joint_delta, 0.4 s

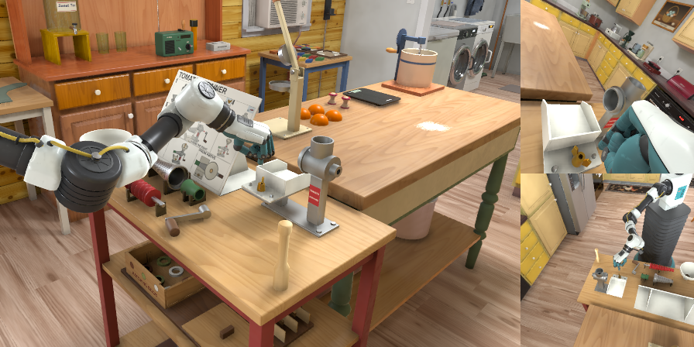R joints 14 62 78 14 -73 76, 423 -741 166, 18 -20 -96, 14 -96 23, 0, tips 21 44 80, 17 48 125, 6 43 75, -10 40 66, -22 39 60. Torso joints 378. Base. Camera -589 -836 620, 90 8 -43, 11 -99 4

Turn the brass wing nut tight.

R382589531607641338500t500500500i500500500m500500500r500500500l500500500 B500500500
